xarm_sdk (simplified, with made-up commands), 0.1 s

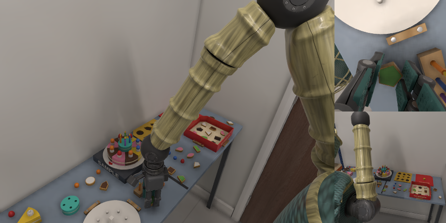R 540 7 42, 0 0 -100, 82 -57 0, 30. Base. Camera 225 387 714, 51 -67 -53, -75 -65 10
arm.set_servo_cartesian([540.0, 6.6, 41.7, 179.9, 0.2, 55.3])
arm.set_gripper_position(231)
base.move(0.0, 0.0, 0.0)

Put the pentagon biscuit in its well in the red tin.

arm.set_servo_cartesian([541.1, 3.8, 77.9, 179.9, 0.2, 54.8])
arm.set_gripper_position(160)
base.move(0.1, 0.0, 0.0)
